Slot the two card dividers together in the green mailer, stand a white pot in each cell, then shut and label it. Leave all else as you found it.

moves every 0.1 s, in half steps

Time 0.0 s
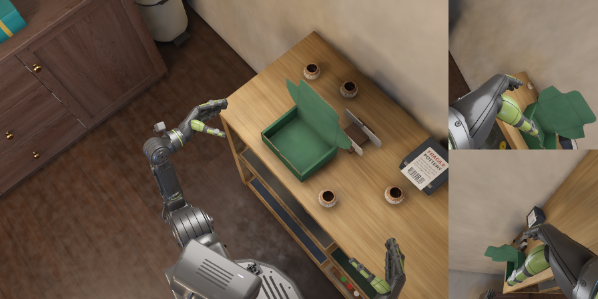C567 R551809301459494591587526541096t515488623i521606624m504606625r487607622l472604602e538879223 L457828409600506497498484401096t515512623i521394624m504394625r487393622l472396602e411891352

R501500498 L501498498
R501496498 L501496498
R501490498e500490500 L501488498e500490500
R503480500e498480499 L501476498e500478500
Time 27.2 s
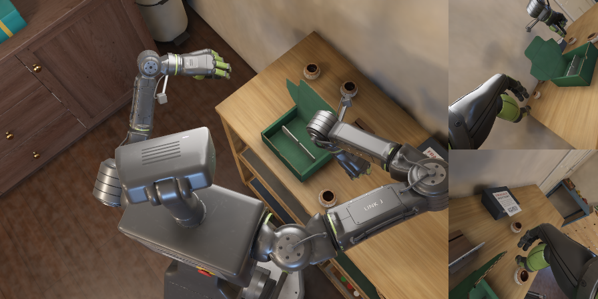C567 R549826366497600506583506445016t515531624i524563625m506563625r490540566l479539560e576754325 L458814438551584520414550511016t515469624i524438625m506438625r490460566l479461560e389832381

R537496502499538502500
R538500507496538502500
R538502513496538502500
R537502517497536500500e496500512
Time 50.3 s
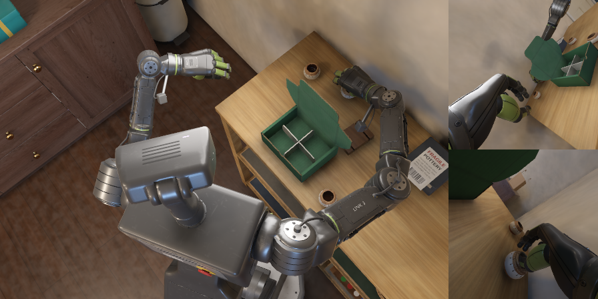C567 R551851444488585552428456554014t515532624i524561625m506561626r490541567l478539559e562800338 L458814438551584520414550511016t515469624i524438625m506438625r490460566l479461560e389832381

Rt500505500i500495500m500494500
Rt500505500i500495500m500495500
Ri500495500m500495500
Rt500505500i500495500m500495500
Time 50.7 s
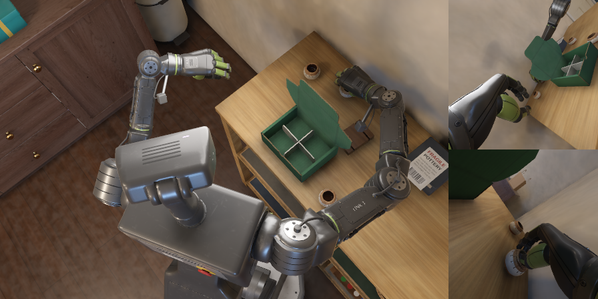C567 R551851445488585552428456554002t515537625i524555625m506553625r490541567l478539559e562800338 L458814438551584520414550511016t515469624i524438625m506438625r490460566l479461560e389832381

Rt500505500i500495500
Rt500505498i499498499m500498498r500500499
Rt501510496i498497498m500496497r500500497l501501498
Rt501515494i498495497m500494496
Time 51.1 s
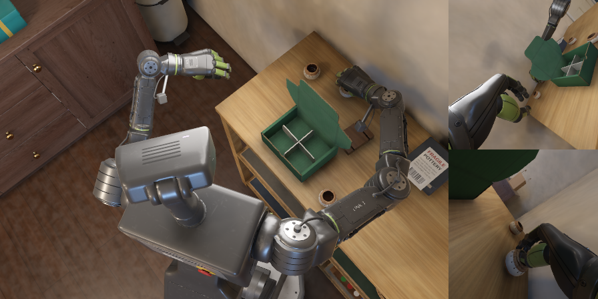C567 R551851445488585552428456554000t515539624i523553625m506552625r490541566l479539559e562800338 L458814438551584520414550511016t515469624i524438625m506438625r490460566l479461560e389832381

Rt501514495r500500497l501501497
Ri499493497m499493496r500500497
R500494497r500500497l500500498
R500476497i499494498m499493497r500500497l500500498
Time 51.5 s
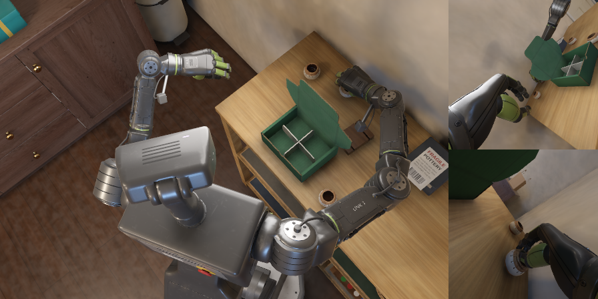C567 R551851444488585552428456554000t516539624i524553625m506552625r490541562l479540556e562800338 L458814438551584520414550511016t515469624i524438625m506438625r490460566l479461560e389832381

R498456499
R498450499r500500497l500501498
R500456497
R498472499t501514495r500501497l500501498
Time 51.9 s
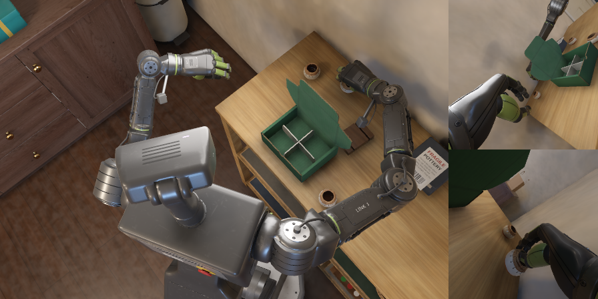C567 R551842444488584552428456554000t516539624i524553625m506551625r490540559l479541553e565796336 L458814438551584520414550511016t515469624i524438625m506438625r490460566l479461560e389832381

hold
hold
Rr499501499l500501499
hold
R495484496
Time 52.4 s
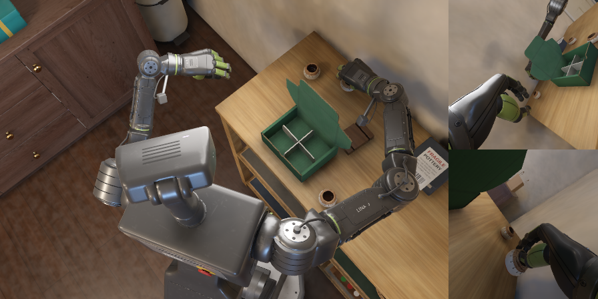C567 R551841445488585552428456554000t516539624i524553625m506551625r490542557l478542551e565795336 L458814438551584520414550511016t515469624i524438625m506438625r490460566l479461560e389832381

R494462495500498500500r500501499
R488436493503494500500
R480416489506490499500
R474404484507488498500
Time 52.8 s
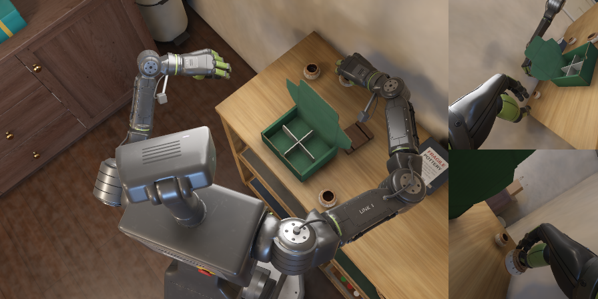C567 R548829443486583553426455551000t516539624i524553625m506551625r490543556l478542551e569790333 L458814438551584520414550511016t515469624i524438625m506438625r490460566l479461560e389832381

R474398479507488498500e524454480
R473398473508488496500e524452480
R472400467508488493500e522454476
R470404460508488491500e520456472
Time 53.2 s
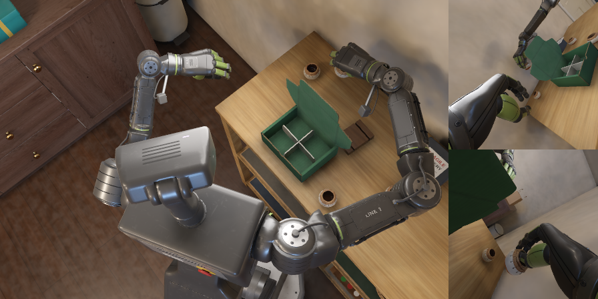C567 R542808438484581557420456541000t516539624i524553625m506551625r490543556l478542551e574780328 L458814438551584520414550511016t515469624i524438625m506438625r490460566l479461560e389832381

R468406456509490489500e519456467
R465410451509490489500e518456465
R463416444509490486500
R458422438510488485500
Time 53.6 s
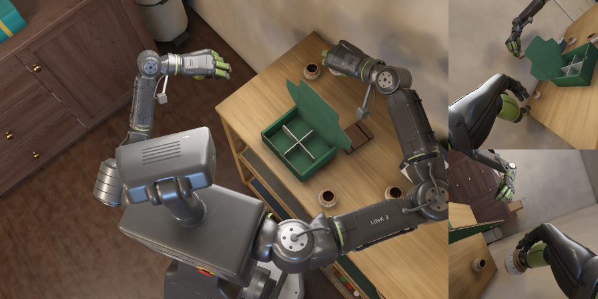C567 R535789427488578561414461532000t516539624i524553625m506551625r490543556l478542551e578771320 L458814438551584520414550511016t515469624i524438625m506438625r490460566l479461560e389832381

R450430431508488483500
R444446426505488484500
R439464422505488484500
R435486422503488487500e505482465
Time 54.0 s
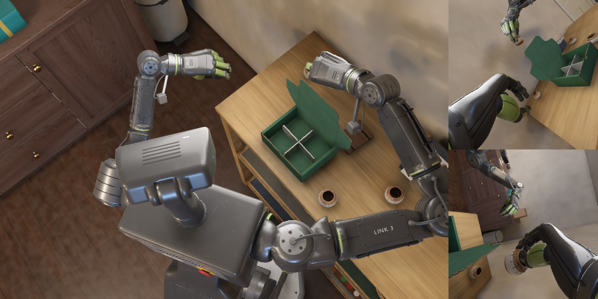C567 R524777412492576565407471523000t516539624i524553625m506551625r490543556l478542551e580765311 L458814438551584520414550511016t515469624i524438625m506438625r490460566l479461560e389832382

R431510423499486492500e504488470
R435536434494490498500e503500477
R445562448487496503500e503508484
R462580464482504506500
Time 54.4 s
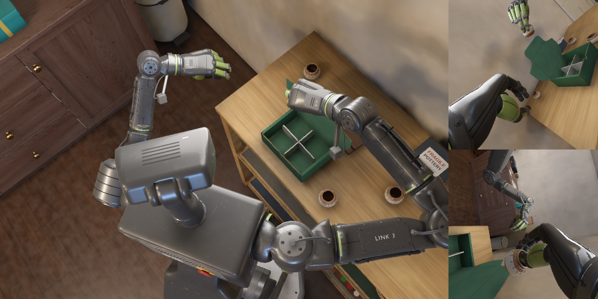C567 R511785398490579561405475518000t516539624i524553625m506551625r490543556l478542551e581764305 L458814438551584520414550511016t515469624i524438625m506438625r490460566l479461560e389832382

R484592482478514511500
R507598495480524512500
R524596502482530509500
R536592501484530507500
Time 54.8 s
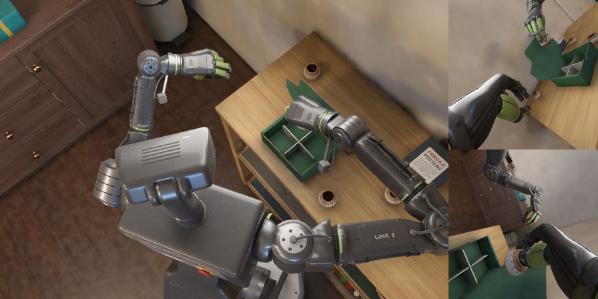C567 R512806396493586550411471536000t516539624i524553625m506551625r490543556l478542551e581769304 L458814438551584520414550511016t515469624i524438625m506438625r490460566l479461560e389832382

R544590500488530506500
R544586497490528502500
R538578492492522501500
R525564492494514501500
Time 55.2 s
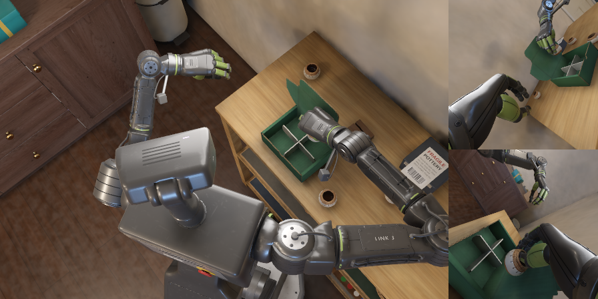C567 R521826395499590544421472555000t516539624i524553625m506551625r490543556l478542551e581774300 L458814438551584520414550511016t515469624i524438625m506438625r490460566l479461560e389832382

R512550494497508500500e497510503
R500532497
R498512499
hold
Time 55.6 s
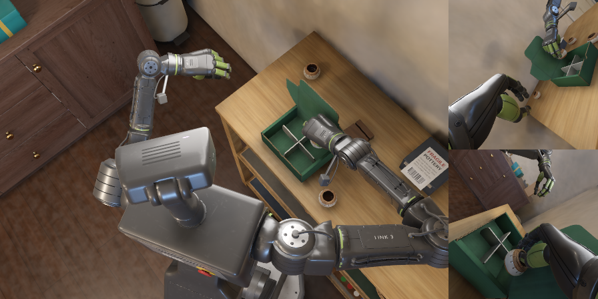C567 R523834395500591542424472558000t516539624i524553625m506551625r490543556l478542551e581776300 L458814438551584520414550511016t515469624i524438625m506438625r490460566l479461560e389832381

hold
R497518500
R497542500501498498500
R496556499
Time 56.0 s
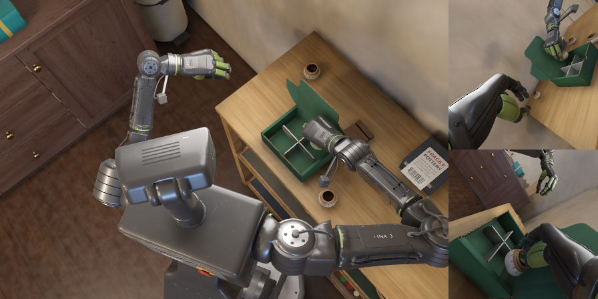C567 R522838395500590543423473558000t516539624i524553625m506551625r490543556l478542551e580778301 L458814438551584520414550511016t515469624i524438625m506438625r490460566l479461560e389832381

R498558499
R498550499
R498538499
R498528499
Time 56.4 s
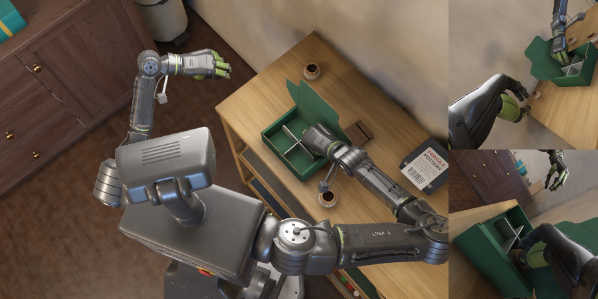C567 R522850395500590543423473558000t516539624i524553625m506551625r490543556l478542551e579783303 L458814438551584520414550511016t515469624i524438625m506438625r490460566l479461560e389832381

R497520497
R497510497
hold
hold
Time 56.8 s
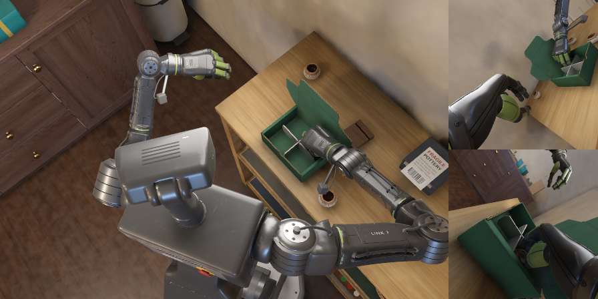C567 R522852395500590543423472557000t515540624i524553625m506552625r490543556l478542551e579785304 L458814438551584520414550511016t515469624i524438625m506438625r490460566l479461560e389832381

R503502497t500507498i499497499m500497498
R504502495t501500500i500499500m500499500
R505500494t500498500i500502500m500502500
R505498494t500496500i500504500m500504500
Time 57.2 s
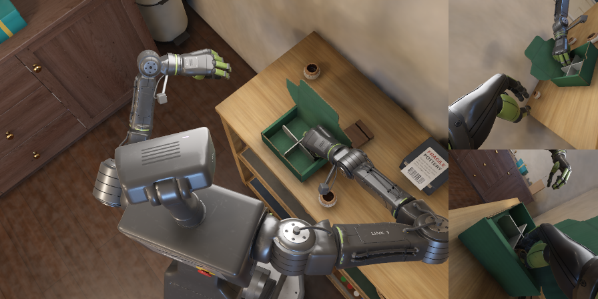C567 R523852395500590543423473558001t515538624i524555626m506553626r490543556l478542551e579784303 L458814438551584520414550511016t515469624i524438625m506438625r490460566l479461560e389832381

R502484494t500492500i501508500m500510500r500499502l500499501
R500464497t500491500i500509500r500497503l501497503
R500444497t500494500i500505500m500506500r500498506l500499503
R501436493t500499500r500499504l501499505
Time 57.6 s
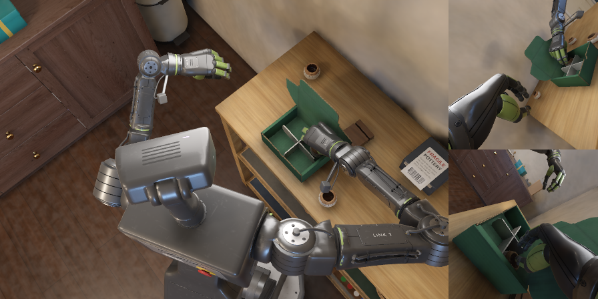C567 R524844394500590543423473558018t515530624i524563625m506562625r490540560l478540554e580780301 L458814438551584520414550511016t515469624i524438625m506438625r490460566l479461560e389832381

R505448475500494503500r500500503l501499504
R513466459501490506500r500500502l501499504
R517474450502488507500r500500502e499484440
R521478440502486507500r500500502l500500502e492504424
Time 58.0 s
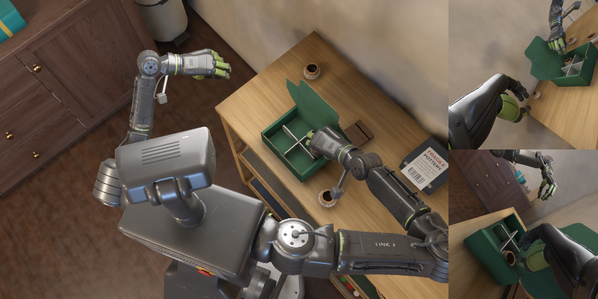C567 R527837385494590543420470552017t515531624i524563625m506563625r490540564l479539559e581774292 L458814438551584520414550511016t515469624i524438625m506438625r490460566l479461560e389832381

R525480430501484508500r500500502e489498419
R532480426501482508500r500500502
R549480427500480510500
R569484430497478510500
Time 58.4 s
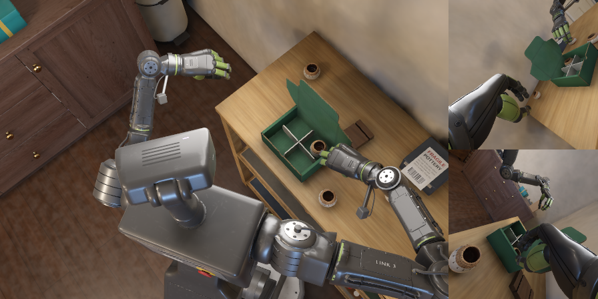C567 R536833369482589541416465541017t515531624i524563625m506563625r490540566l479539560e578770276 L458814437551584520414550511016t515469624i524438625m506438625r490460566l479461560e389832382

R585490446497480510500
R597498460495484506500
R605502472493488505500
R605506475492490507500
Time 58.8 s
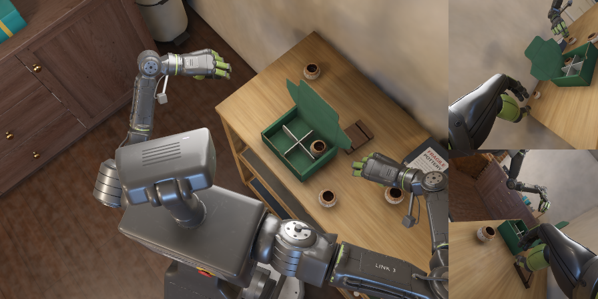C567 R557833361473589536414461533017t515531624i524563625m506563625r490540566l479539560e577768272 L458814438551584520414550511016t515469624i524438625m506438625r490460566l479461560e389832382

R602510469492494507500
R591514463494498508500
R570522464497500507500
R547532471498502506500
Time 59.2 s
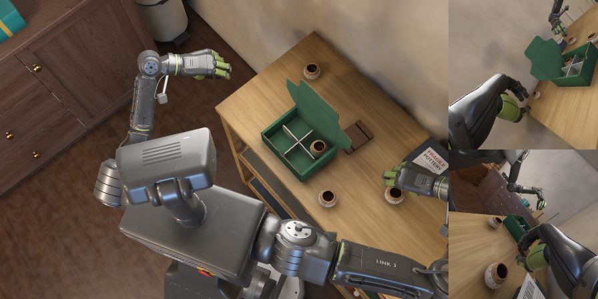C567 R575837354467588533416457533017t515531624i524563625m506563625r490540566l479539560e578771276 L458814438551584520414550511016t515469624i524438625m506438625r490460566l479461560e389832382

R517540485497502503500
R497536497
R492520501
hold
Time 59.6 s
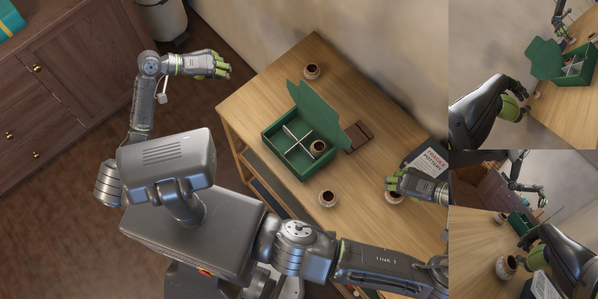C567 R576843353466588533417456534017t515531624i524563625m506563625r490540566l479539560e579774279 L458814438551584520414550511016t515469624i524438625m506438625r490460566l479461560e389832382

R496498499
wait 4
R497496500
hold
R497498500
hold
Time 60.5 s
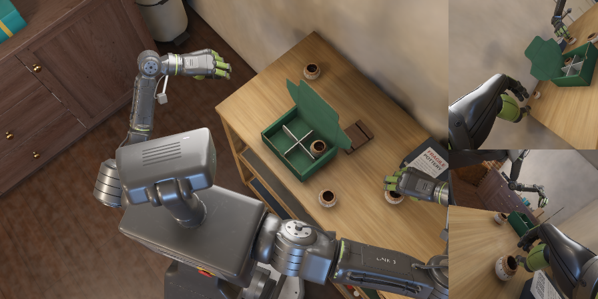C567 R576843353467588533417456534017t515531624i524563625m506563625r490540566l479539560e579774279 L458814438551584520414550511016t515469624i524438625m506438625r490460566l479461560e389832382

hold
R494508501
R490524500
R487532500
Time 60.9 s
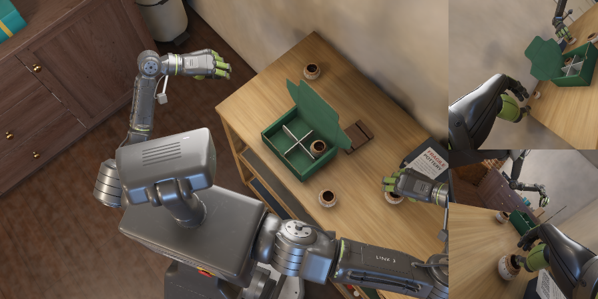C567 R575847353467588533417456533017t515531624i524563625m506563625r490540566l479539560e579775280 L458814438551584520414550511016t515469624i524438625m506438625r490460566l479461560e389832382

R489532501
R492520501
R494506501
hold
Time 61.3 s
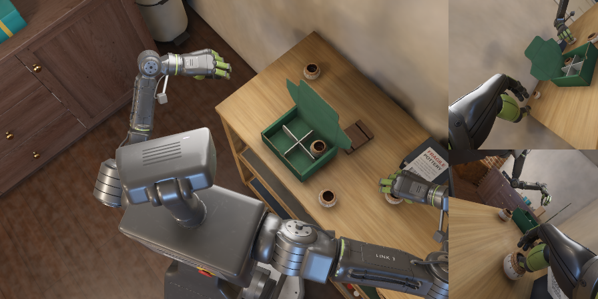C567 R574851354467588533417456534016t515531624i524563625m506563625r490540566l479539560e579778281 L458814438551584520414550511016t515469624i524438625m506438625r490460566l479461560e389832382

R498498499
Rt500502500i500497500m500497500
Rt500505500i500495500m500495500
Ri500494500m500495500
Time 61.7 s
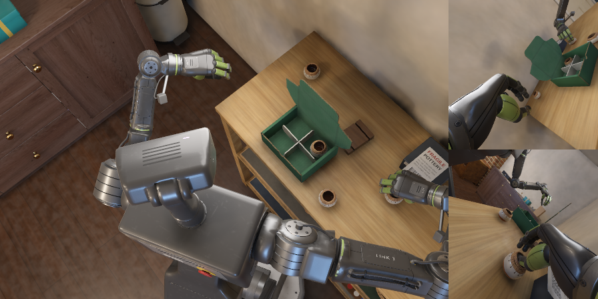C567 R574851354467588533417456534010t515534624i524559626m506559625r490540566l479539560e579778281 L458814438551584520414550511016t515469624i524438625m506438625r490460566l479461560e389832382

Rt500505500i500494500m500495500
Rt500505500i500494500m500495500
Rt500505500i499494500m500495500
Rt500505500m500495500
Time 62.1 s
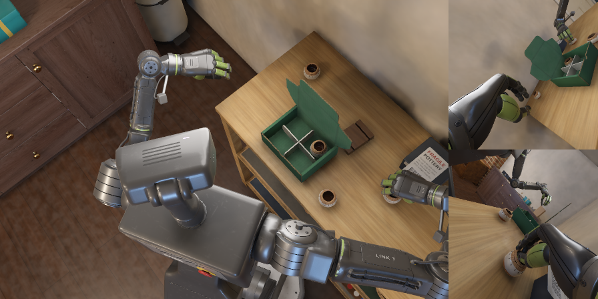C567 R574851354467588533417456534000t515538625i524553626m506554626r490540566l479539560e579778281 L458814438551584520414550511016t515469624i524438625m506438625r490460566l479461560e389832382

Rt500502499i499498499m500499499
Rt501507497i499496498m500497498r500500499l500500499
Rt501513495i499494497m500495496r500500497l501500497
Rt501515494i498493497m500494496
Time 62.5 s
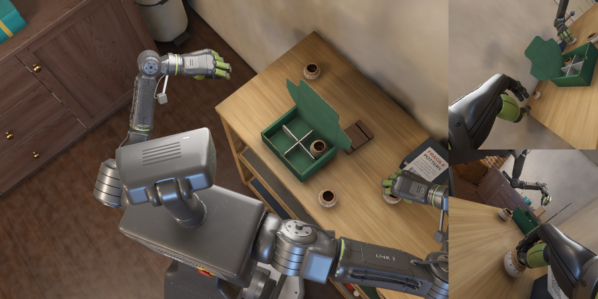C567 R574851354467588533417456534000t515539624i524552625m506553625r490540564l479539558e579778281 L458814438551584520414550511016t515469624i524438625m506438625r490460566l479461560e389832382

Rt501514495r500500497
Rm499494497r500500497l501500498
R497482497l500500498
R498462499r500500497l500500498
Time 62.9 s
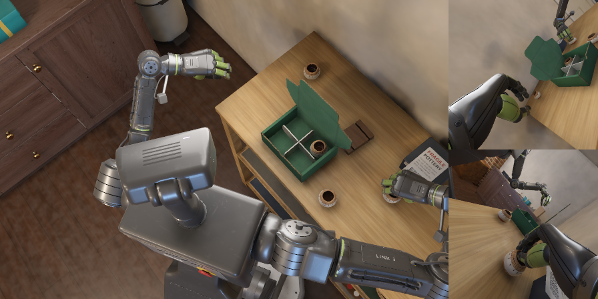C567 R574849354467588533417456534000t515540624i523552625m506553624r490540561l479539555e579777281 L458814438551584520414550511016t515469624i524438625m506438625r490460566l479461560e389832382

R497452500r500501497l500500498
R497452500
R497466500m500495498r500501498l500501498
hold
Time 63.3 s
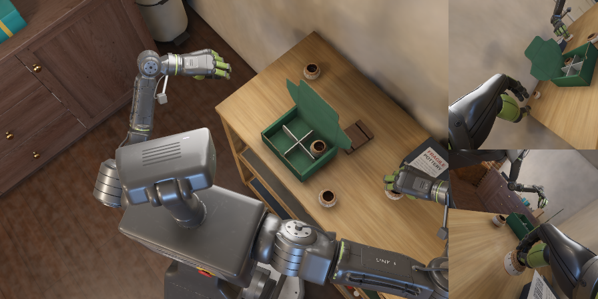C567 R574841354467589533417456534000t515540624i523552625m506553625r490541558l479540553e578773278 L458814438551584520414550511016t515469624i524438625m506438625r490460566l479461560e389832382

R497496500499500502500
Rr500501499l500501499
hold
R497496497
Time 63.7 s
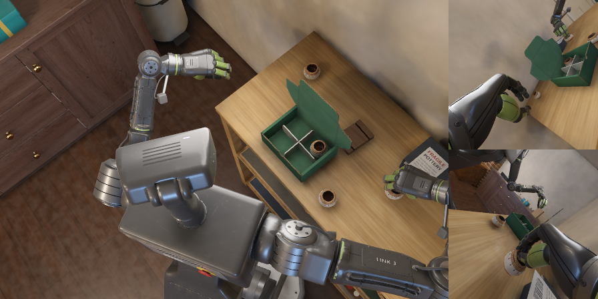C567 R574841354466588532417456534000t515540624i523552625m506553625r490542557l478541552e578773278 L458814438551584520414550511016t515469624i524438625m506438625r490460566l479461560e389832382

R486486501r499501499l500501499
R471474505500502497500
R443472513499506494500
R415476519498510493500
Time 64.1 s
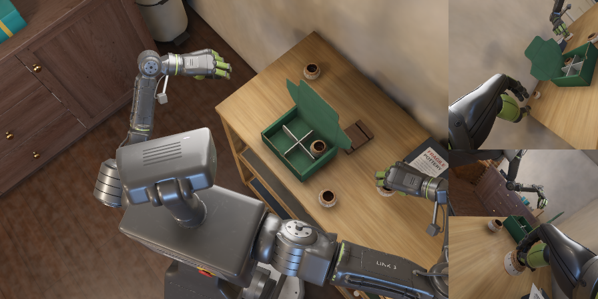C567 R565837356469589532417458537000t515540624i523552625m506553625r490542556l478542551e578770274 L458814438551584520414550511016t515469624i524438625m506438625r490460566l479461560e389832382

R397478525497512495500
R394478530497512495500
R395476534496512492500
R399474539498512490500
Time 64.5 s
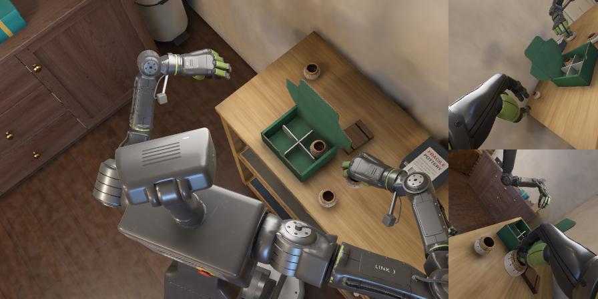C567 R543833363478592532418464545000t515540624i523552625m506553625r490542556l478542551e577766271 L458814438551584520414550511016t515469624i524438625m506438625r490460566l479461560e389832382

R401474546498512490500
R403476550496512492500
R406478553497512495500e516530557
R409482555497512495500
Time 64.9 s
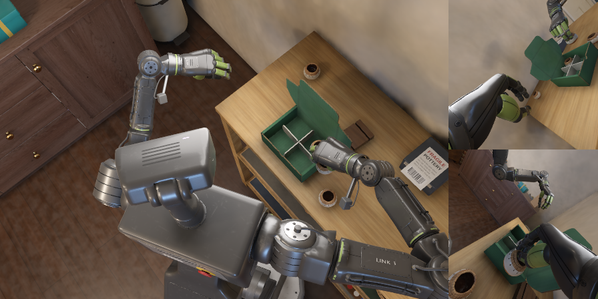C567 R523828374485594531421470553000t515540624i523552625m506553625r490542556l478542551e579772279 L458814438551584520414550511016t515469624i524438625m506438625r490460566l479461560e389832382

R416488556497510495500
R422496552498510496500
R445510536
R473528514498504499500
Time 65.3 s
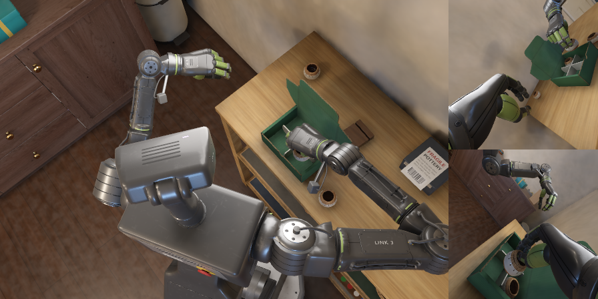C567 R509829384489595531423472557000t515540624i523552625m506553625r490542556l478542551e580779297 L458814438551584520414550511016t515469624i524438625m506438625r490460566l479461560e389832382

R494530501
R500514497
hold
hold
hold
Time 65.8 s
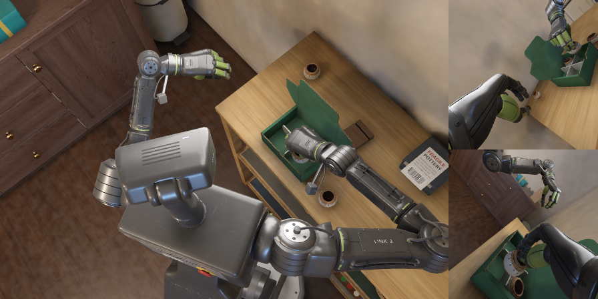C567 R509832384489595530423473558000t515540624i523552625m506553625r490542556l478542551e580781298 L458814438551584520414550511016t515469624i524438625m506438625r490460566l479461560e389832381

hold
hold
R501498498
hold
hold
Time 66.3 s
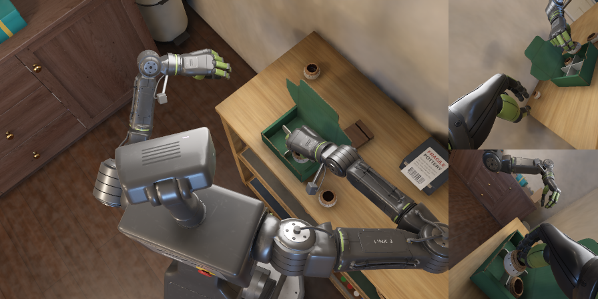C567 R509832384489595530423473558000t515540624i523552625m506553625r490542556l478542551e580781298 L458814438551584520414550511016t515469624i524438625m506438625r490460566l479461560e389832382

R498502499
R498518499
R500538500
R500552500
